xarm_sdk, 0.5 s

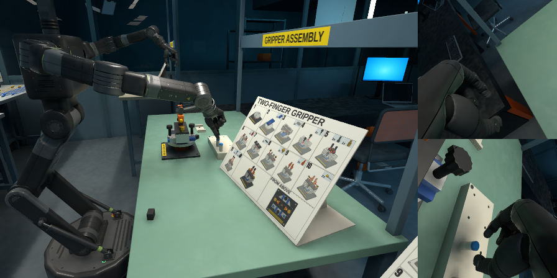R 651 -273 83, 36 -10 -93, 26 96 0, 16, tips 15 25 124, 15 69 125, 6 44 74, -10 40 66, -21 39 60. L 510 425 326, 0 1 -100, -100 0 0, 17, tips 15 -24 124, 16 -69 126, 7 -43 74, -10 -40 66, -21 -39 60. Base. Camera 422 -1213 429, 19 92 -35, 98 -20 0
right.set_servo_cartesian([651.2, -273.5, 83.3, -180.0, 22.0, 164.8])
right.set_gripper_position(144)
right.move_thumb(15.0, 25.1, 124.1)
right.move_index(15.2, 69.1, 125.0)
right.move_middle(6.4, 43.6, 74.2)
right.move_ring(-9.9, 40.2, 66.2)
right.move_little(-21.5, 39.0, 59.7)
left.set_servo_cartesian([510.1, 425.0, 326.2, -179.8, 0.3, -89.9])
left.set_gripper_position(149)
left.move_thumb(15.4, -24.2, 124.4)
left.move_index(15.6, -69.0, 125.8)
left.move_middle(6.7, -43.0, 73.6)
left.move_ring(-10.1, -40.2, 65.8)
left.move_little(-21.0, -38.7, 59.8)
base.move(0.0, 0.0, 0.0)

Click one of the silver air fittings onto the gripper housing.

right.set_servo_cartesian([651.0, -273.6, 59.6, -179.9, 22.0, 164.8])
right.set_gripper_position(94)
right.move_thumb(15.0, 29.1, 124.1)
right.move_index(15.2, 66.1, 125.0)
right.move_middle(6.3, 43.8, 74.4)
right.move_ring(-9.9, 40.2, 65.5)
right.move_little(-21.3, 39.0, 59.8)
left.set_servo_cartesian([509.8, 425.1, 326.3, -179.8, 0.3, -89.9])
left.set_gripper_position(147)
left.move_thumb(15.5, -23.8, 124.3)
left.move_index(15.5, -68.9, 125.8)
left.move_middle(6.6, -42.9, 73.1)
left.move_ring(-10.1, -40.4, 64.9)
left.move_little(-20.7, -38.6, 59.8)
base.move(0.0, -0.1, 0.0)
